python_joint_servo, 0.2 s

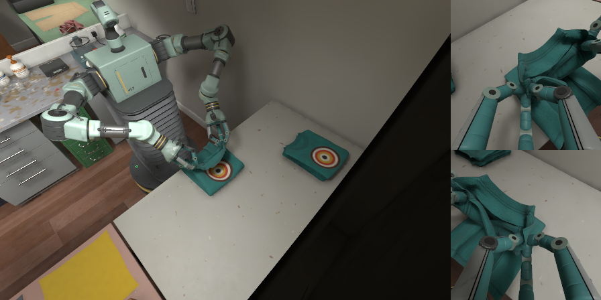R joints 109 32 -121 102 -141 40 -9, 658 -84 104, 68 36 -64, 26 -93 -25, 1, tips 0 -11 143, 6 5 141, -6 5 141. L joints 110 30 -122 103 -142 41 -6, 654 75 106, 68 -35 -64, -25 -94 24, 2, tips 0 10 143, 7 -5 142, -7 -4 142. Torso joints 245. Base. Camera 1178 -336 901, -48 39 -78, 68 73 -6
right.servo_j([1.902, 0.557, -2.111, 1.787, -2.461, 0.697, -0.161])
right.gripper.move(0.001)
right.move_thumb(0.000, -0.011, 0.143)
right.move_index(0.006, 0.005, 0.141)
right.move_middle(-0.006, 0.005, 0.141)
left.servo_j([1.927, 0.523, -2.137, 1.801, -2.486, 0.718, -0.109])
left.gripper.move(0.002)
left.move_thumb(0.000, 0.010, 0.143)
left.move_index(0.007, -0.005, 0.142)
left.move_middle(-0.007, -0.004, 0.142)
torso.move(0.245)
base.move(0.000, 0.000, 0.000)

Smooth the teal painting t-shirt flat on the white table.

right.servo_j([1.868, 0.580, -2.105, 1.849, -2.533, 0.732, -0.127])
right.gripper.move(0.020)
right.move_thumb(0.000, 0.012, 0.128)
right.move_index(-0.019, -0.010, 0.119)
right.move_middle(0.018, -0.010, 0.120)
left.servo_j([1.891, 0.543, -2.126, 1.865, -2.566, 0.767, -0.064])
left.gripper.move(0.021)
left.move_thumb(0.000, -0.013, 0.128)
left.move_index(-0.019, 0.011, 0.119)
left.move_middle(0.019, 0.011, 0.119)
